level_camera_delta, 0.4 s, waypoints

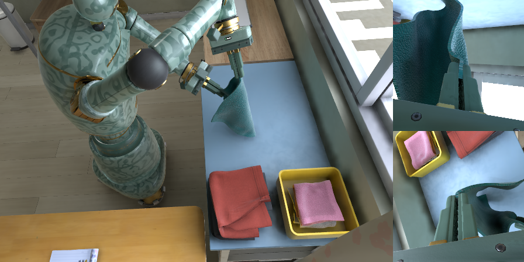R 90 572 575, 25 82 -51, -92 36 14, 3. L 46 743 653, 82 41 -39, 49 -17 85, 3. Base. Camera 1695, -5 83 55, 100 6 0

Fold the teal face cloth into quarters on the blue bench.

R481513515516487496499 L492479549521516504498 B500500500
